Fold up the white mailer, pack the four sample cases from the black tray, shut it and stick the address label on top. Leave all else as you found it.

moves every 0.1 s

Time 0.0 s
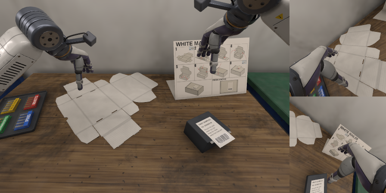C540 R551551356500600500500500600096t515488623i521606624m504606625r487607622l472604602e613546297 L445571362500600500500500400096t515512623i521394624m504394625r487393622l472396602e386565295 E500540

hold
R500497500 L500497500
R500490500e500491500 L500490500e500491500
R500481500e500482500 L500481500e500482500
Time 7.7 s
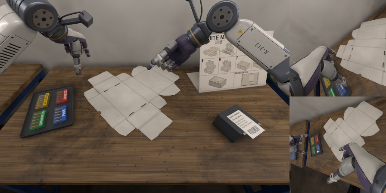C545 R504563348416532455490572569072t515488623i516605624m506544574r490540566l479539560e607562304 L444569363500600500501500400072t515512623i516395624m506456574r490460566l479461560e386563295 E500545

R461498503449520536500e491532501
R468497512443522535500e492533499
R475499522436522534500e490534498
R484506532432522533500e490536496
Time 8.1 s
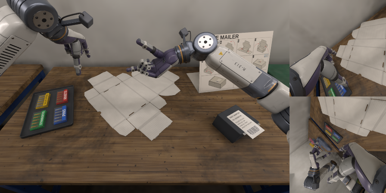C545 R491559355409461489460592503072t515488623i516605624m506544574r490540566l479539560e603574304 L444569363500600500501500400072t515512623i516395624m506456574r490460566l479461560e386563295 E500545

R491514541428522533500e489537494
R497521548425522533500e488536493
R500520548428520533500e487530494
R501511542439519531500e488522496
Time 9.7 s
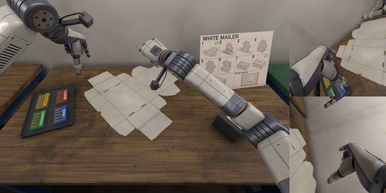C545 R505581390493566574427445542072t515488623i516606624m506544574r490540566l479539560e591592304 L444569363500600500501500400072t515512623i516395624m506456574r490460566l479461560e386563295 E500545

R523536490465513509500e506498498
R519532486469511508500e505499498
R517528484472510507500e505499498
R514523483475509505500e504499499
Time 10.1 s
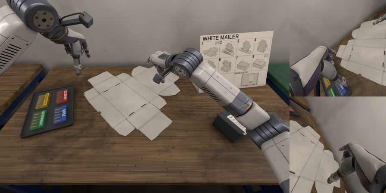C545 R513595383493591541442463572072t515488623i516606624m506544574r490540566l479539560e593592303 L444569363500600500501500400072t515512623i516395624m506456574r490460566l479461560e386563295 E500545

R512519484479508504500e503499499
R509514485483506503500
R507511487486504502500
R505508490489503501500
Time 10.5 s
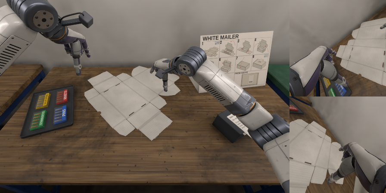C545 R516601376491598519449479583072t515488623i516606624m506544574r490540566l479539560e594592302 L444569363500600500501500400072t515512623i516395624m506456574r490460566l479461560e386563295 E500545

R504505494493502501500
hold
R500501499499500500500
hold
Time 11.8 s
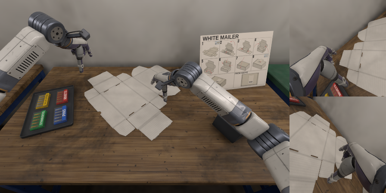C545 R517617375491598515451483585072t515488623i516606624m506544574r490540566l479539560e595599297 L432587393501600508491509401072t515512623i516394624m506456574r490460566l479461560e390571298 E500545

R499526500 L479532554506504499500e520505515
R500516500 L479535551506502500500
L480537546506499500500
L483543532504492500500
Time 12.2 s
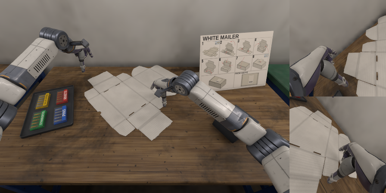C545 R517624375491599515451483585072t515488623i516606624m506544574r490540566l479539560e595601295 L424601414502599515488515402072t515512623i516394624m506456574r490460566l479461560e400573304 E500545

R500500500 L485549518503484500500
L487553507502479501500
L489549502501479501500
L495531501501486500500
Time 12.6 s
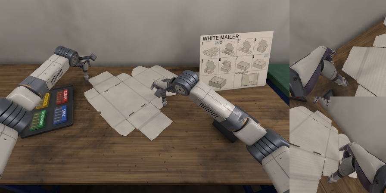C545 R517624375491598515451483585072t515488623i516606624m506544574r490540566l479539560e595602295 L418621418498599517513517402072t515512623i516394624m506456574r490460566l479461560e406580305 E500545

L499512500
hold
hold
R500500500500500499500
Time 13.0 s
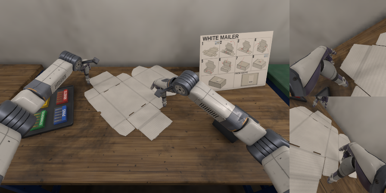C545 R517624375491598515451483585072t515488623i516606624m506544574r490540566l479539560e595602295 L417624419497598517517518403072t515512623i516394624m506456574r490460566l479461560e406582305 E500545

hold
hold
R500512500 L500513500
R500524500 L500524499
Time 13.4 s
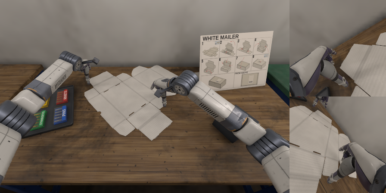C545 R517625375492599515451483585072t515488623i516606624m506544574r490540566l479539560e595602295 L417625419497598517517518403072t515512623i516394624m506456574r490460566l479461560e407582305 E500545

R500526499 L500526499
R499517500 L500516500
R500508499 L500508500
hold
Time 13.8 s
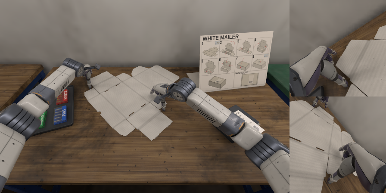C545 R517632375492599515451483585072t514488623i516606624m506544574r490540566l479539560e594605293 L417632419497598517517518403072t515512623i516394624m506456574r490460566l479461560e408585305 E500545

hold
R500504501
hold
R496503501 L503504499
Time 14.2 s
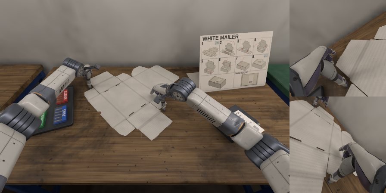C545 R517632375492599515450483585072t514488623i516606624m506544574r490540566l479539560e594605294 L417632419498599517517517403072t515512623i516394624m506456574r490460566l479461560e408585305 E500545

R489501502 L510502498
R487500499500499501500t502500500 L515502495500502501500e495501496
R495500492501498501500 L515501488500507501500t503501500
R504500486501496500500t503501501 L513501481500511500500
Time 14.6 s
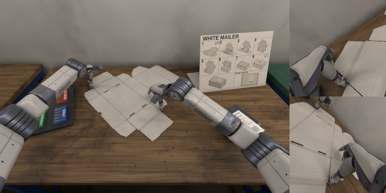C545 R514632374492599514450483585073t513486622i516606624m506544574r490540566l479539560e592605294 L421632417497599517515517403071t512511623i516394624m506456574r490460566l479461560e406585304 E500545

R508501484500496500500 L513502476501512499500
R510501485500496500500 L514502473501512499500t505504499
R511501488500496501500t503503501 L514502471500512500500t506504499
R514501491500496501500e518494491 L515502468499513500500
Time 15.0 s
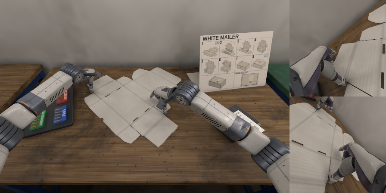C545 R518632368491599514444483581074t515486622i516606624m506544574r490540566l479539560e599605290 L427632406500598518496518402070t513510623i516394624m506456574r490460566l479461560e397588296 E500545

R515501494500496500500 L516502467499513499500t506504499
R516500497500496500500t503504502 L516502466500512499500t506504499
R517501502500496501500t503505502 L516502465500512499500t506504499
R518501507500496501500 L517502465500512499500
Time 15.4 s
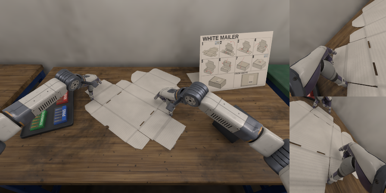C545 R523632366490599514440483578074t515486622i516606624m506544574r490540566l479539560e605602287 L432632394503598518481518403072t514512623i516394624m506456574r490460566l479461560e388589288 E500545

R517501512500496500500 L518502466499512499500t507503499
R516501516500497500500t501505502 L519501467499512500500
R515501520501497500500 L520502468500512500500t507501500e486495486
R514501522501496501500 L520501469500512499500t508499501
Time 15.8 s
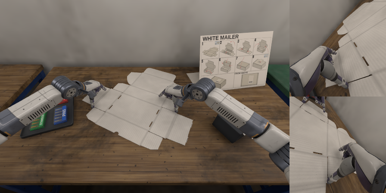C545 R531632372490599513435483574073t516487623i516606624m506544574r490540566l479539560e607599288 L441632379506598516462517409076t515516621i516394624m506456574r490460566l479461560e382588281 E500545

R511501523500496501500t501505502 L520501471500512499500
R509501525500496500500 L520502473499512499500t506497501
R507501525500496500500 L521502475500512499500t504496502
R506501525501496500500 L521501476500512499500t504495502
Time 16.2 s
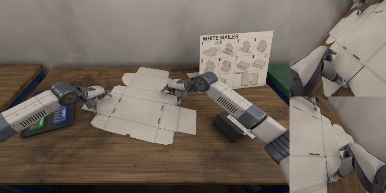C545 R535632382489599512431484570071t515488623i516606624m506544574r490540566l479539560e604596293 L449632368509599515447517417076t517516622i516394624m506456574r490460566l479461560e379587277 E500545

R504501524501496501500 L521501477500512499500t504495502
R503501522501496501500 L520501479500512499500t503495502
R502501520500497500500 L519502481500512499500t503494502
R501502518500497500500 L518502482500512500500
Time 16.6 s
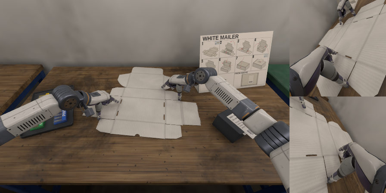C545 R537632391488599511427483566071t515488623i516606624m506544574r490540566l479539560e598594298 L457632359511598513434517427074t516514622i516394624m506456574r490460566l479461560e378586276 E500545

R499501516501496500500 L517501484500512500500t503494502
R499501511t502503501 L513501488500509499500t503495502
R500501506 L507501494500505499500t502495502
R502499504 L500500497
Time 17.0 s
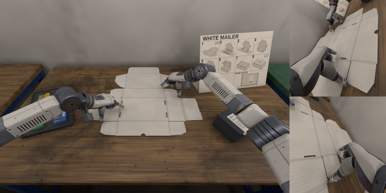C545 R537632395488599511424483563071t515488623i516606624m506544574r490540566l479539560e594593302 L462632353513599511425517436073t516513623i516394624m506456574r490460566l479461560e378586276 E500545

R506496505500500501500 L494497496
R507495506 L493496496t502496501
R505497504500500500500t500499500 L495497498
Rt499497499 Lt498503499
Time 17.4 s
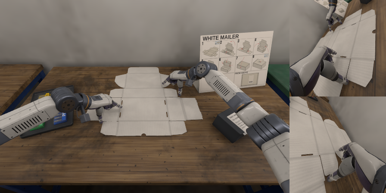C545 R539631397487599511424483563069t517491624i516606624m506544574r490540566l479539560e593592302 L460631352513599511425517436068t518508624i516394624m506456574r490460566l479461560e376585274 E500545

R500499500 Lt497504499
hold
R500497499t499506501i499495502 L500497499t498491501i499505502
R501485492500499500500t499515501i499489502 L499486493501503500500t499489501i499511501
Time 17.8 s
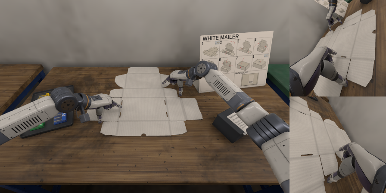C545 R538630397487599511424483563070t515489623i515605624m506544574r490540566l479539560e594592302 L460631351513599511425517436070t515511624i515395624m506456574r490460566l479461560e376585274 E500545

R501474482501497500500t500515500i500489501 L497476487502508501500t500487501i500511501
R502480467502493499500t500512496i500488497e528498483 L495484483503513502500t500491500i500513496
R503495454503489498500t500510490i500490492e533503475 L495498482504518503500i500512489
R504507449502486498500t501511484i501486483 L495509483504520503500i501514483
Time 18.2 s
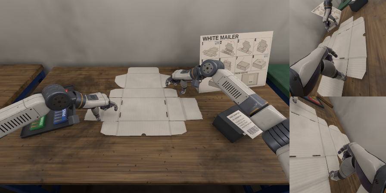C545 R539623385488598513419482556043t515508621i515588622m506544574r490540566l479539560e604591296 L458625346513598513415518451046t515495626i515414621m506456574r490460566l479461560e373581272 E500545

R504509448502486498500t501509486i501489485 L494512484505520503500t500501497i501511486
R504509447502486498500t500505494i501493494 L493513483505520503500t501496494i501503493
R504508447503486498500t500507498i500495500m500500499r500501499l500500499 L494511484504518503500t501489486i500503498
R504508447503485499500t500502499i500497499m501500500r500501500 L496506490502512502500t500489484
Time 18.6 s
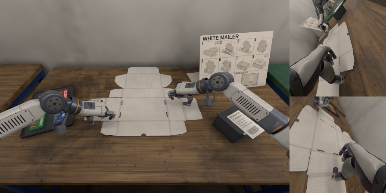C545 R541627364488598515409483538028t516517609i516576610m506544574r490540566l479539560e616593283 L456630339512598517404516477036t516491619i516423608m506456574r490460566l479461560e371581268 E500545

R504509447502485499500t500502498i500499497 Lt500490487
R504509447502486498500 L500501500500501500500t499500502i500504499l500499499
R503508451502487498500m499500500l500500501 Lt500493502i502510497m500500497r500499498l501500498
R502505468502491499500m499500500 Lt500498498i500499500m500501500r500499500l500500499
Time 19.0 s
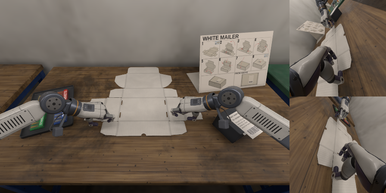C545 R542629345488598516404484521025t516519607i516575608m507544574r490541566l479539559e625592271 L455630338513598517403516482027t516484611i517427607m506456574r490460566l479461560e371581268 E500545

Lt501491493i500503499m500500499r500499499l500500499
Lt500503496i499494502m500500502r500500501l500500501
R500502501 Lt500502499
R500501500499500500500 Lm500500501
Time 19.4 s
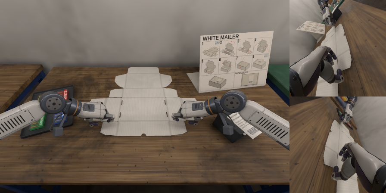C545 R543630339487598517402484516025t516519607i516575608m506544574r490541566l478539560e626592269 L455631338513598516403516481024t516480606i517427607m506457574r490460565l479461559e371581268 E500545

R500506499 L500505500i500499500r500500501
R500516500e499502499 L499516500
R500522500 L499522500
R500517501i500499500 L500518500
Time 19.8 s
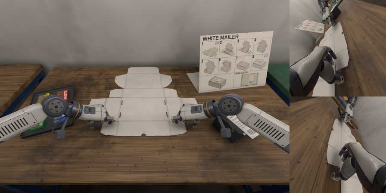C545 R543635339487598516402485516025t516519607i516575608m506544574r490541566l479539560e626593268 L455635338512598517403516481025t516481607i516426607m506457574r490460566l479461560e372583268 E500545

R498509500 L502509500
R495503500 L505503500
R492503500t501500500 L508503500
R490502501 L510503500t501500500
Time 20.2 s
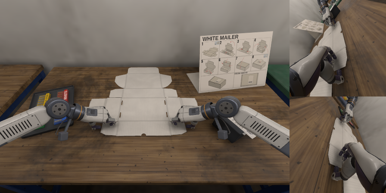C545 R541638340487598517402485516025t516519606i516574608m506544574r490541566l479539560e624594269 L457638338512598517403515481025t516480606i516426607m506457574r490460566l479461560e373584269 E500545

R491502500 L509503500
R491502500 L510503500
R491502500 L509502500t502498500
R492500500t502504499 L508500500
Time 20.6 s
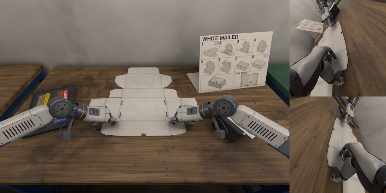C545 R540637340489598517402486516028t516516607i516574608m506544574r490541566l479539560e624595271 L458637339511598517403514481028t515484607i516426607m506457574r490460566l479461560e374585270 E500545

R492498500 L508498500t502495499
R492495500t502506498 L508495499
R492490499t503508497 L508491499t503493497
R492484499t503509496 L508485499t503491496
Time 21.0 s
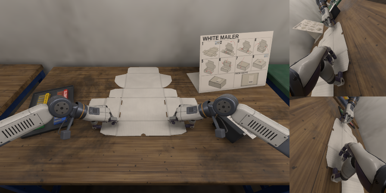C545 R539636340488598516402486516030t516514609i516574608m506544574r490541566l479539560e624594270 L459636338511598517403514481031t516487609i516426607m506457574r490460566l479461560e373584270 E500545

R490481498500500500500t503510495 L510481499500500500500t503490495
R488480498499500499500t503511494 L513480498499500501500t503489494e502492510
R483481498499500498500 L517480498499500502500t503489494
R477482499499500498500t503509495 L523482499499500502500t503490494
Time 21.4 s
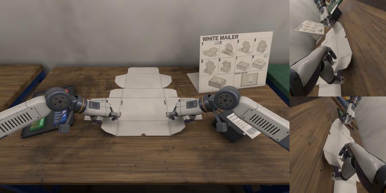C545 R537627340491598516402488515023t517521605i516574608m506544574r490541566l479539560e623592275 L461627339509598517402512482024t516480605i516426607m506457574r490460566l479461560e374581273 E500545

R474486499500500502500 L527486499499500498500
R472489499500501508500t504502499 L528489499500499492500
R474491498501501513500t503498501 L527491499502499487500t503501501
R475492498503500516500t502496502 L525492498503500484500t502503502
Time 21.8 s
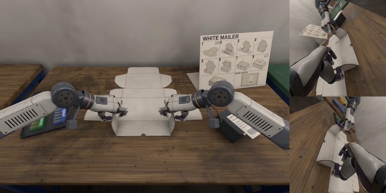C545 R527621339482597517403480516018t519526602i516574608m506544574r490541566l479539560e619594278 L471621338517597517404520481018t519474602i516426607m506457574r490460566l479461560e376583276 E500545

R477495498504500517500t501496503 L523495499504500483500t501504503
R479498499503500518500t500496503 L521498499504500482500t500505503
R480502499503500518500t500496502 L520502500503500482500t500505502
R482506500503500518500t499496502 L517506500503500483500t500504502
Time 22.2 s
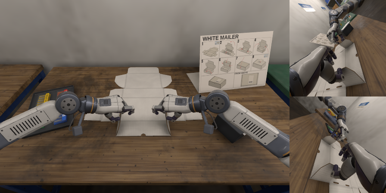C545 R517619339460589521411457514022t520522605i516574608m506544574r490541566l479539560e617601274 L481619338540589522411543483023t519478605i516426607m506457574r490460566l479461560e378589274 E500545

R484510500503501516500 L516510500503500484500t499504502
R487512501502501514500t499497501 L514513500503500485500
R490516500502500512500t499498501 L510517500502499487500
R493522500502500510500 L506522500502499490500
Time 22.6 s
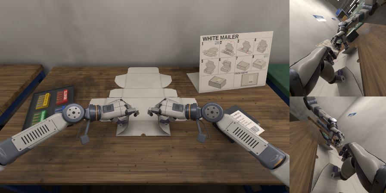C545 R511623339443579523421439513026t518518606i516574608m506544574r490541566l479539560e613610268 L487624338557578525422561485026t519482607i516426607m506457574r490460566l479461560e382601269 E500545

R496521499501500507500 L504520500501500494500t499500500
R497514500 L503514500
R502495502500500497500e507491507 L498495501500500503500e494489507
R509470504499500490500t501500500 L491470503499500509500e481462519
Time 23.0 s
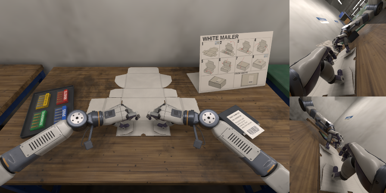C545 R510628339439576524424436512026t518518607i516574608m506544574r490541566l479539560e610614266 L488628338560576525425564485026t518481607i516426607m506457574r490460566l479461560e384605267 E500545

R518456511498500485500 L482456511498500515500e479449526
R525458520497500483500t499501500 L475458520497500517500t499500500e486452526
R528473531497500483500 L471473531496500517500t499499500
R530487541497500485500 L468487541496500515500
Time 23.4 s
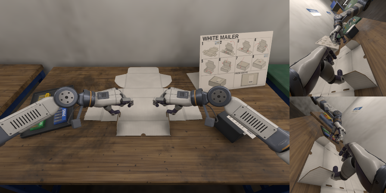C545 R520613347458588522412455514025t517519607i516574608m506544574r490541566l479539560e617598278 L478613346542588523413546483026t517481607i517426607m506457574r490460566l479461560e378587277 E500545

R530500546497500487500 L469500545497500514500
R530506548498500487500 L470506547498500513500
R526510548498500488500 L473510547498500511500
R522516547499500490500 L477516547498500509500
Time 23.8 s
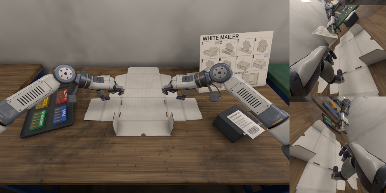C545 R532614366474595518405472515025t517519607i516574608m506544574r490541566l479539560e611592290 L465614364526595519406529482025t517481607i517426607m506457574r490460566l479461560e384583287 E500545

R519523548499500492500 L480523547499500508500
R516527547500501494500 L484527547500500507500e529499526
R514529547500501495500 L485529547500499506500
R513530547500500494500 L486530546500499505500
